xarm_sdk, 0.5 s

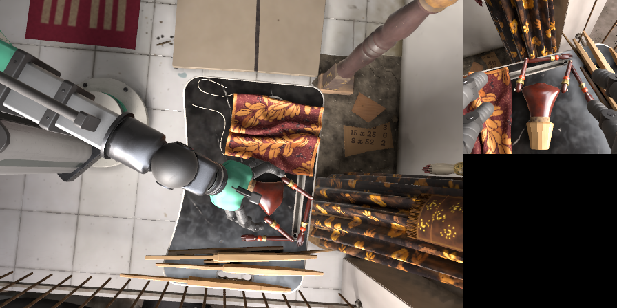R 352 -712 986, 33 -63 -70, -89 -47 0, 103, tips 18 -60 147, 18 60 146, -18 60 146, -18 -60 146. Camera 323 -611 1636, 6 2 -100, 76 -65 3
arm.set_servo_cartesian([352.3, -711.5, 985.7, -179.9, -45.8, -62.3])
arm.set_gripper_position(697)
arm.move_thumb(18.4, -59.8, 146.8)
arm.move_index(18.4, 59.6, 146.4)
arm.move_middle(-18.4, 59.6, 146.4)
arm.move_ring(-18.4, -59.6, 146.4)

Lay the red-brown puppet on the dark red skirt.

arm.set_servo_cartesian([352.5, -711.6, 930.9, -179.9, -46.8, -62.3])
arm.move_thumb(18.4, -60.4, 146.0)
arm.move_index(18.4, 59.9, 146.4)
arm.move_middle(-18.4, 59.9, 146.4)
arm.move_ring(-18.4, -60.0, 146.4)
